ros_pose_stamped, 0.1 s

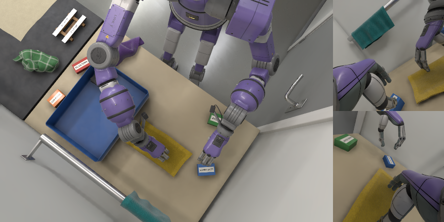R 563 51 51, 0 1 -100, 27 96 1, 85, tips 15 -3 124, 21 96 126, 4 97 125, -13 97 122. L 521 242 116, 40 -6 -91, -90 14 -41, 40, tips 15 -19 124, 21 -74 125, 4 -75 125, -13 -75 121. Base. Camera 576 99 1302, -14 -5 -99, -36 93 0
right_pose: {position: {x: 0.5631, y: 0.0509, z: 0.0511}, orientation: {x: 0.137, y: 0.991, z: 0.006, w: 0.001}}
right_gripper: {position: 0.0847}
right_thumb: {thumb_x: 0.0150, thumb_y: -0.0030, thumb_z: 0.1244}
right_index: {index_x: 0.0212, index_y: 0.0962, index_z: 0.1257}
right_middle: {middle_x: 0.0036, middle_y: 0.0971, middle_z: 0.1255}
right_ring: {ring_x: -0.0126, ring_y: 0.0968, ring_z: 0.1220}
left_pose: {position: {x: 0.5208, y: 0.2422, z: 0.1165}, orientation: {x: -0.636, y: 0.743, z: -0.158, w: 0.136}}
left_gripper: {position: 0.0402}
left_thumb: {thumb_x: 0.0148, thumb_y: -0.0192, thumb_z: 0.1244}
left_index: {index_x: 0.0208, index_y: -0.0743, index_z: 0.1254}
left_middle: {middle_x: 0.0037, middle_y: -0.0746, middle_z: 0.1250}
left_ring: {ring_x: -0.0126, ring_y: -0.0746, ring_z: 0.1215}
base: {forward: 0.0000, left: 0.0000, turn_left: 0.000}

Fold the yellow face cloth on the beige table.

right_pose: {position: {x: 0.5636, y: 0.0515, z: 0.0507}, orientation: {x: 0.132, y: 0.991, z: 0.005, w: 0.000}}
right_gripper: {position: 0.0845}
right_thumb: {thumb_x: 0.0151, thumb_y: -0.0029, thumb_z: 0.1245}
right_index: {index_x: 0.0211, index_y: 0.0964, index_z: 0.1257}
right_middle: {middle_x: 0.0037, middle_y: 0.0973, middle_z: 0.1255}
right_ring: {ring_x: -0.0125, ring_y: 0.0970, ring_z: 0.1220}
left_pose: {position: {x: 0.5212, y: 0.2427, z: 0.1175}, orientation: {x: -0.636, y: 0.743, z: -0.158, w: 0.136}}
left_gripper: {position: 0.0407}
left_thumb: {thumb_x: 0.0147, thumb_y: -0.0192, thumb_z: 0.1244}
left_index: {index_x: 0.0209, index_y: -0.0747, index_z: 0.1255}
left_middle: {middle_x: 0.0044, middle_y: -0.0752, middle_z: 0.1256}
left_ring: {ring_x: -0.0125, ring_y: -0.0747, ring_z: 0.1215}
base: {forward: 0.0001, left: 0.0001, turn_left: 0.000}
